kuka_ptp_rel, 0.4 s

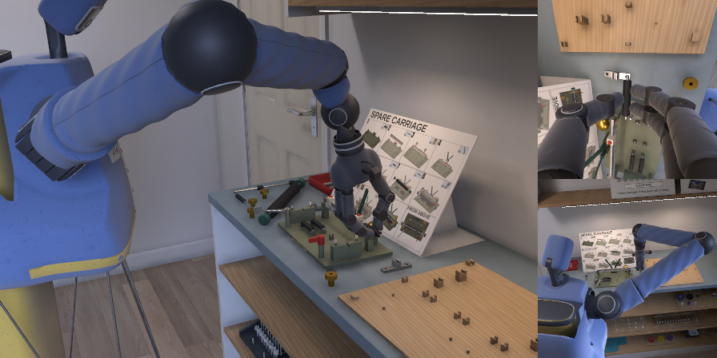R joints 128 54 -124 123 -69 5 -36, 697 -315 111, 25 5 -97, -94 -21 -26, 8, tips 0 -16 177, 15 14 179, -15 15 178. Torso joints 588. Base. Camera 323 -1454 597, 13 94 -30, 99 -15 -5

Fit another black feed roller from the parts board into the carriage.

PTP_REL {A1 -1.45, A2 -6.21, A3 3.11, A4 7.61, A5 2.34, A6 -6.41, A7 14.32}
GRIP(0.0)
